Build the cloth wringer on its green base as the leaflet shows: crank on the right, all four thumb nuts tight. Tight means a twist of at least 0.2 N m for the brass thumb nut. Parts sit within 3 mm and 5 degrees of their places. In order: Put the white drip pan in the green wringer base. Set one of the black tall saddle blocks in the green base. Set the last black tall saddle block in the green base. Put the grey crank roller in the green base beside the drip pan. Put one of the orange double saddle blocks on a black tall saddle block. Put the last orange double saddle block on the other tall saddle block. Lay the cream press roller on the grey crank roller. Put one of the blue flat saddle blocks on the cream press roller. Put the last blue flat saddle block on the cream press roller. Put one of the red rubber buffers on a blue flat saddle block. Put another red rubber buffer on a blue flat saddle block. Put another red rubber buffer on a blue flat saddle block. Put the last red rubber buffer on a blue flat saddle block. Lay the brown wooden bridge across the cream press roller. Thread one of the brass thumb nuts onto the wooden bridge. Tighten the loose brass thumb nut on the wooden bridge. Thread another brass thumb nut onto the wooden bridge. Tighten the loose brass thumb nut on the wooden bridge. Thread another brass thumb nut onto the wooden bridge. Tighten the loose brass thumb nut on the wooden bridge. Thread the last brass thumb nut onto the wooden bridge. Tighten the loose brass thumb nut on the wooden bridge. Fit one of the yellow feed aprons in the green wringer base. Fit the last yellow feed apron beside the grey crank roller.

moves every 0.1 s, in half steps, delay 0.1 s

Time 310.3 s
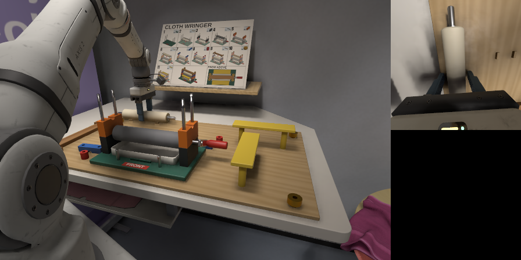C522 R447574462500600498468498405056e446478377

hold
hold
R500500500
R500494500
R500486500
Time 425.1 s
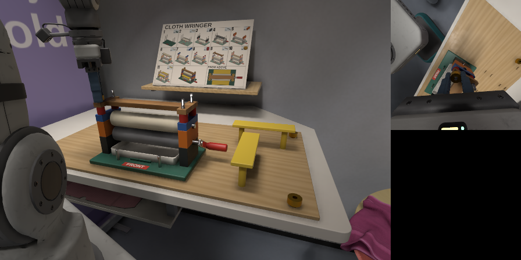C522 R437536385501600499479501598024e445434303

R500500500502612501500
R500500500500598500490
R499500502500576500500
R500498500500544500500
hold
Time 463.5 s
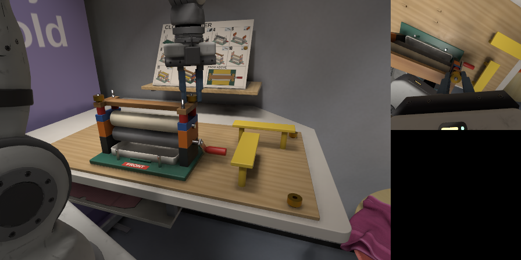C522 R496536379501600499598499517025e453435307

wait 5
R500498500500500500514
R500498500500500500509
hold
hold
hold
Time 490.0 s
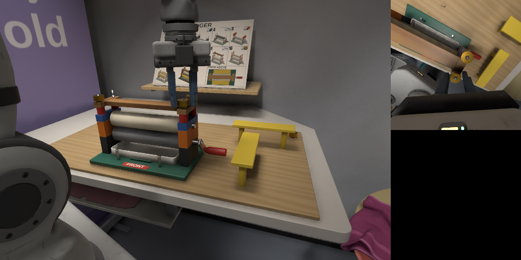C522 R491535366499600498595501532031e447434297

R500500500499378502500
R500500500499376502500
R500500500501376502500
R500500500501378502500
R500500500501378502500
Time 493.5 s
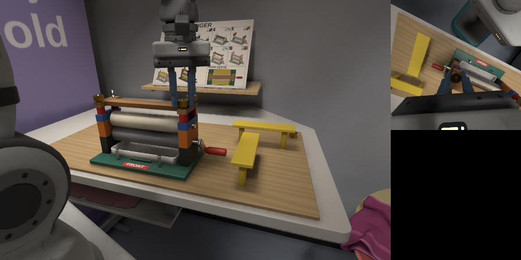C522 R491535366499600498400499492025e447434297

R501500502501624498500
R501500502501624498500
R501500502499624498500
R504500501499624498500
R504500501499624498500
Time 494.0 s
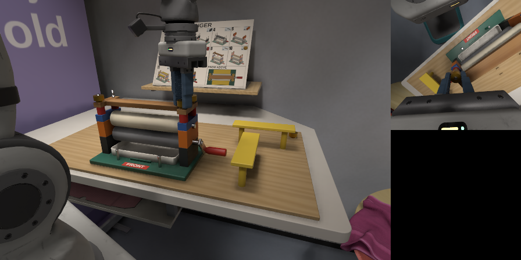C522 R491535366498600498450501586025e447434297

R504500501499624498500
R502500501499622498500
R502500501499622498500
R502500501499624498500
R502500501499624498500
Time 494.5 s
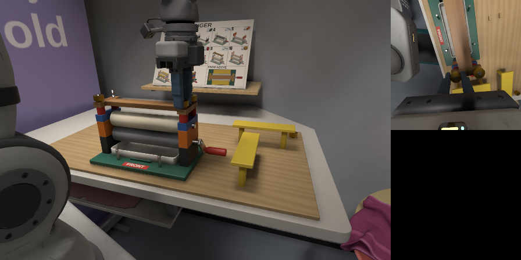C522 R491535366498600498555503583024e447434297

R502500501499624498500
R502500501499624498500
R502500501499624498500
R502500501499616498500
R502500501499574498500
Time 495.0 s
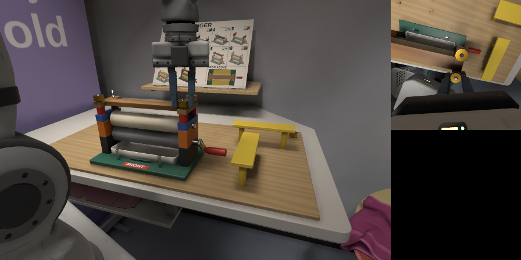C522 R491535366498600498599501486024e448434297

R502500501501528498500
hold
R501500498500500500490
R501500498500500500515
R501500498500498500507
R501500498500488500500
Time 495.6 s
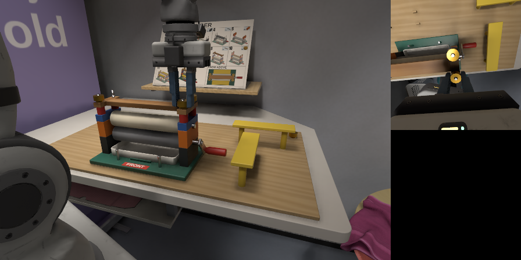C522 R491535366499600498593500464024e447434297

R500500500500448500500
R500500500499404502500
R500500500501382502500
R500500500501378502500
R500500500501378502500
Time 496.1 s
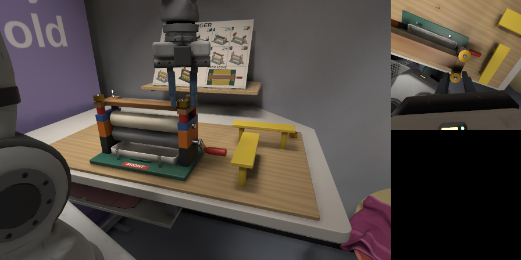C522 R491535366499600498598502522031e448434297

R500500500501378502500
R500500500502378501500
R500500500502378501500
R500500500499378502500
R500500500499378502500
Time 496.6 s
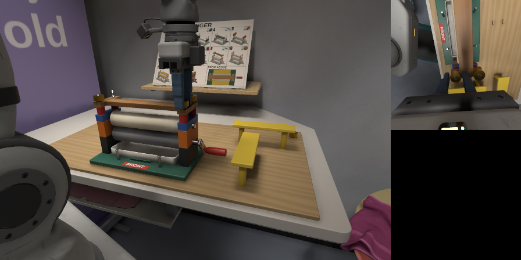C522 R491535366499600498524502597031e447434297

R500500500501378502500
R500498500501378502500
R500500500502378501500
R500500500502376501500
R501500498499376502500
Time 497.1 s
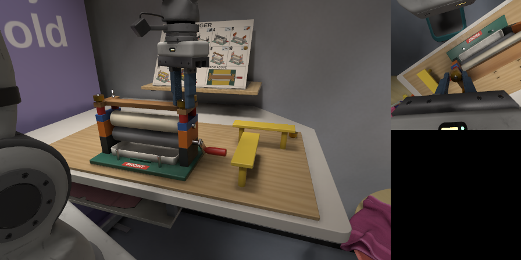C522 R491535366499600498424500565031e447434297

R500500500499378502500
R500500500501378502500
R498498499502378501500
R500500500502378501500
R500500500501378502500
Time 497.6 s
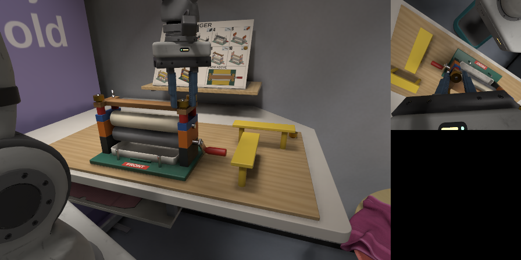C522 R491535366499600498408498460031e447434297

R500500500501378502500
R500500500502386501485
R500500500500424500500
R500500500500472500500
R500500500500538500500
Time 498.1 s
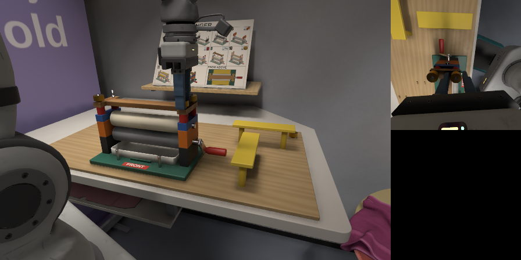C522 R491535366499600498482498402027e448434297

R500500500501590498500
R502500501499616498500
R500500500498620499500
R500500500498620499500
R499500502499618498500
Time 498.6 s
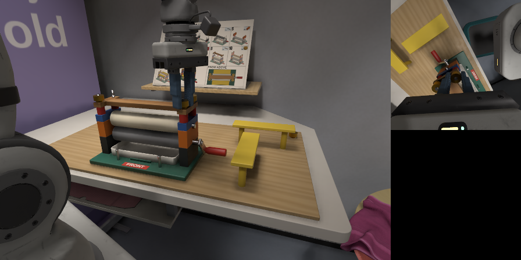C522 R491535366499600498421498438024e447434297

R501500502499618498500
R501500502499620498490
R501500502501620498500
R501500502501620498500
R501500502499620498500
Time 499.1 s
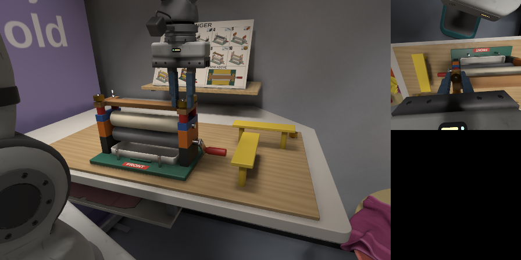C522 R491535366499600498409500540024e447434297

R504500501499620498500
R504500501499618498500
R504500501499618498500
R504500501499620498500
R504500501497620497500
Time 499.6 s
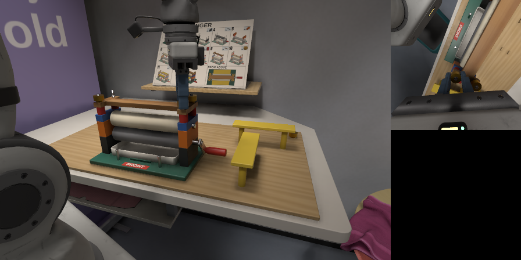C522 R491536366498600498492502600024e448434297

R504500499497620497500
R504500499497618497500
R502500499497620497500
R502500499497616497500
R502500499499600498500
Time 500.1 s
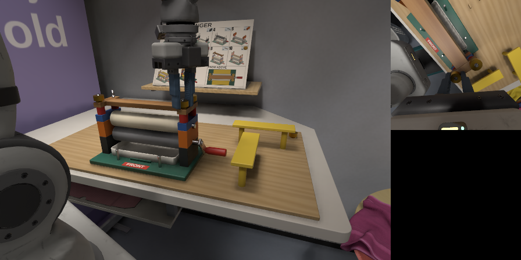C522 R491536366498600498584502554024e448434297

R501500502501578498490
R502500501500544500500
R502500501500516500500
hold
hold
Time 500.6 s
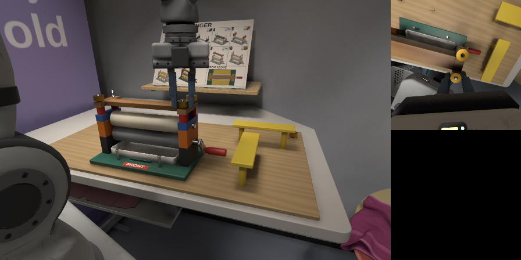C522 R491536366499600498600501500025e447434297

hold
hold
R502500501498522499500
R502500501498542499500
R502500501500534500500
hold
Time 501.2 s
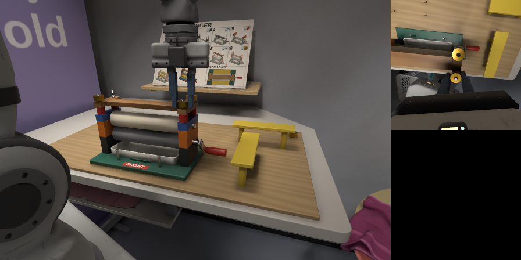C522 R491536366499600497598501481024e448434297

hold
R502498501500500500514
R502498501500500500511
hold
hold
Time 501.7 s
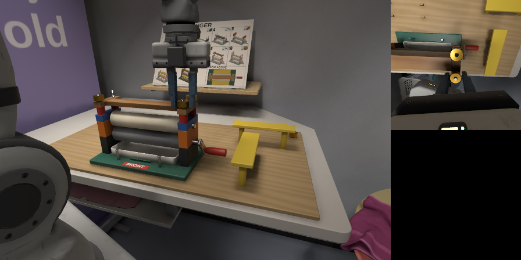C522 R491535366499600498598501479034e448434297

hold
R500488500
R500472500
R500454500
R504446501500496500505
R516462508500486500500
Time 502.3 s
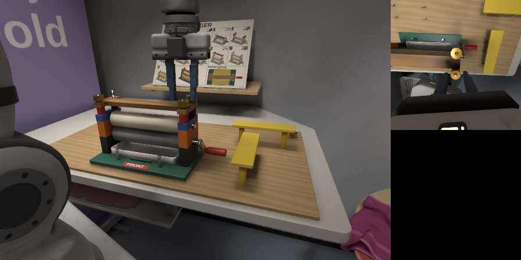C522 R491530366499600498598501479035e446434295

R533486517501472498500
R552508528501456498500
R568518539500442500500
R589524548500426500500
R601530556501414498500
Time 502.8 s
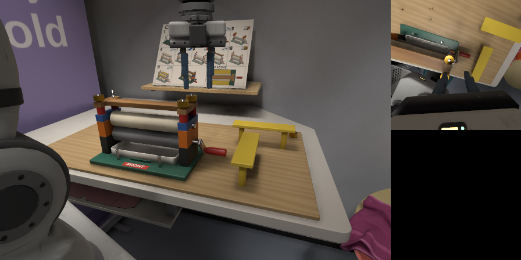C522 R502527371499600498600501510040e451434302

R607532557501408498500
R608532560501408498500
R610532560502406499500
R610532560502406499500
R610532560502406499500
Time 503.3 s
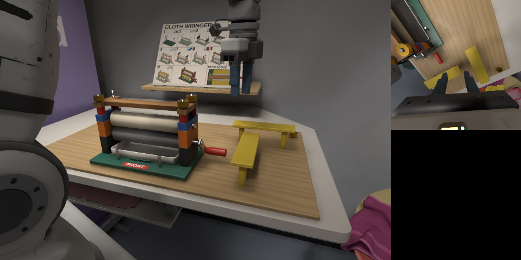C522 R529535387500600499561501579040e471441323

R610532560501406498500
R608532560501406498500
R606530559500408500500
R601532556502414501500
R590538551502422501500
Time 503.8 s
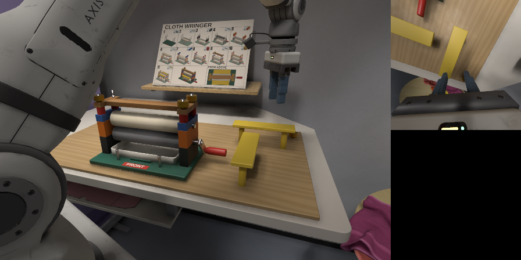C522 R558543402499600500481500598040e493459340

R570554539501436498500
R552570530501454498500
R530574518501474498500
R514568508501488498500
R503548503501494498500
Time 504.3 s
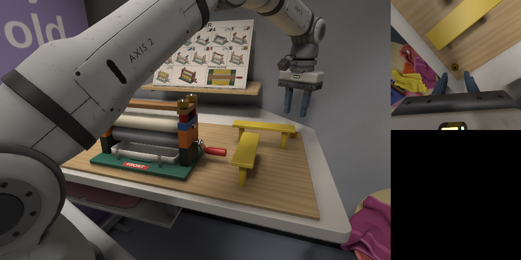C522 R574557411499600500437499578040e508479351

R502530501
R500512500
hold
hold
hold
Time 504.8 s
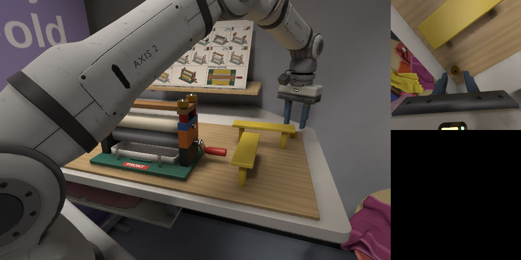C522 R575566412499600500434500575040e509481352

hold
R501508498
R501520496
R501532496
R501536498
R500530500
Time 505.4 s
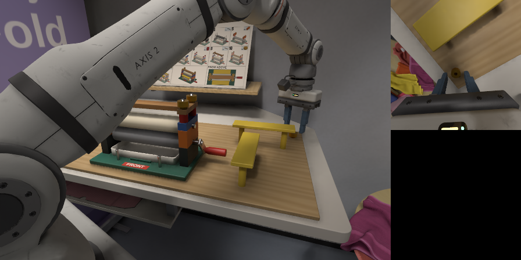C522 R575571411499600500434500575040e510482352

R500520500
hold
hold
hold
R500500500500500500475
hold
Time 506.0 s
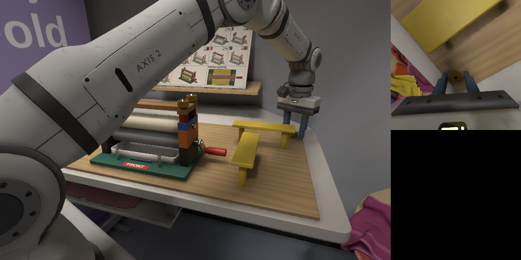C522 R575575411499600500434500575040e510484353

hold
hold
hold
hold
R498494499
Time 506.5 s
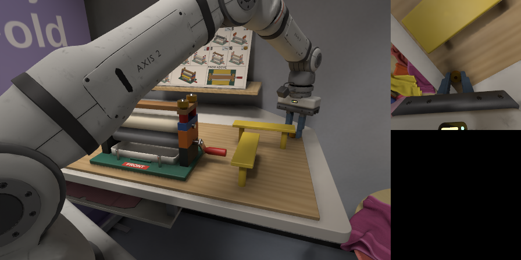C522 R575575411499600500434500575024e510484353

R498484499
R500468500
R500450500
R500440500
R501442498
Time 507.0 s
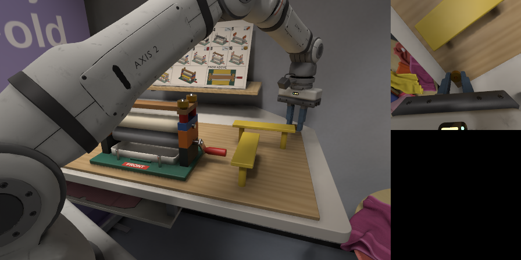C522 R575567411499600500434500575024e509482352

R500456500
R500470500
R500484500
hold
hold
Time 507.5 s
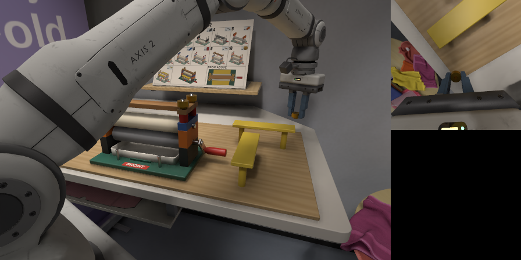C522 R575558411499600500434500575024e508479351

hold
hold
R490496499500492500500
R480494499500484500500
R462488496500470500500
R444484493500456500500
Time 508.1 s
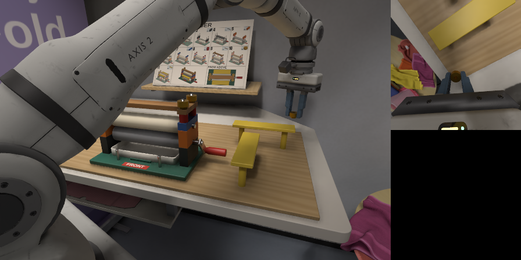C522 R573558411499600500428500570024e507477350

R420478491500440500500
R403472491500426500500
R389468489500414500500
R383468488500408500500
R379468487500404500500
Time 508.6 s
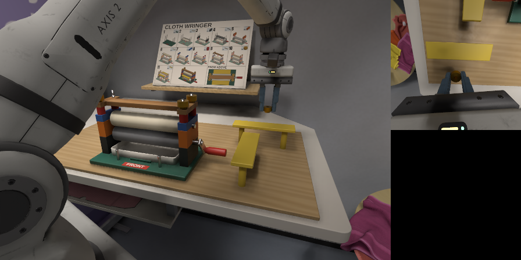C522 R552552409500600500402500521024e493461345

R377466488499404502500
R377466488499404502500
R377466486500404500500
R379468487500404500500
R379468489499404502500
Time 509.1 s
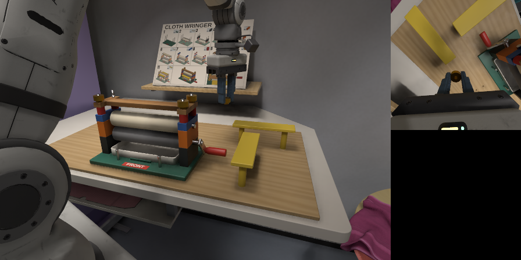C522 R517543405500600500427500432024e473447335

R379468489499404502500
R377466488500404500500
R377466488500404500500
R379466489499404502500
R379468489499404502500
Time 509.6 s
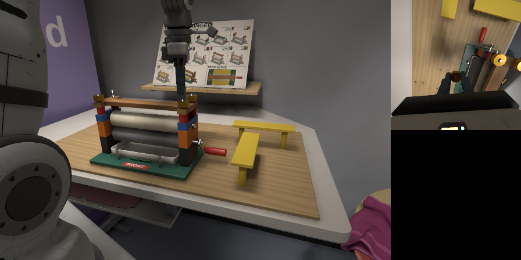C522 R485535402500600499506499400024e457439323

R379468489498406501500
R385468490498412501500
R395472491499418502500
R409474492499428502500
R423478492499438502500
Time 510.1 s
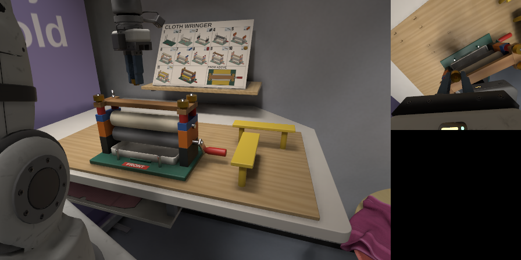C522 R456527399500600498576499435024e448436314

R439482496499452502500
R451486497499464502500
R467490500500474500500
R480494499500484500500
hold
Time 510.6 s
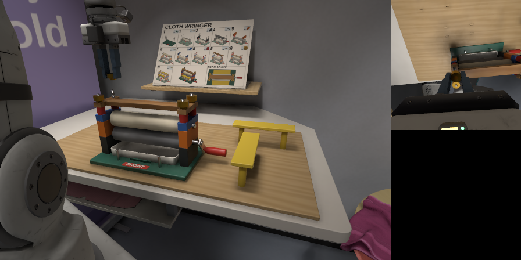C522 R443523398501600498594499466024e446435311

hold
hold
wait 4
R498510499
R498520499501498498500
R498524499
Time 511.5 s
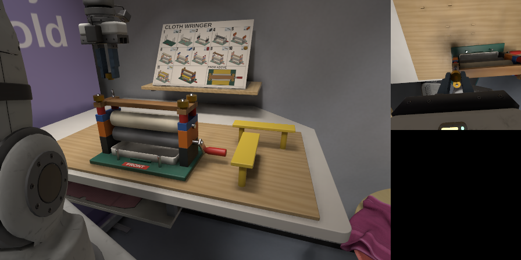C522 R442524398500600498594499467024e445435311

R500524500502498499500
R500522500
R500520500
R500518500
R500520500
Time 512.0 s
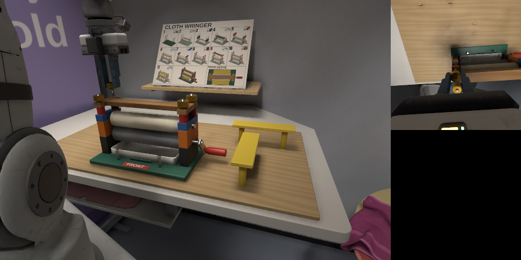C522 R442530398501600499595498469024e445436312

R500518500
R500514500500508500500
R500508500500550500500
R498502499502594501500
R498502501502616501500
